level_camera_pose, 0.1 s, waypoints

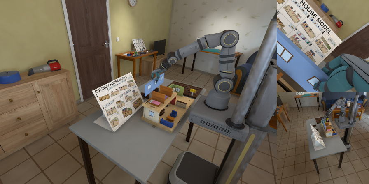R 134 399 951, 2 100 1, -79 1 61, 3, tips 12 31 105, 19 46 106, 5 47 105. Base. Camera 637, 1 46 89, 100 -2 0
R533600488502600501421501561003t500500500i500500500m500500500 B500500500

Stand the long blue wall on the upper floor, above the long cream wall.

R533611487501600501420500561001t502513496i499494498m500495498
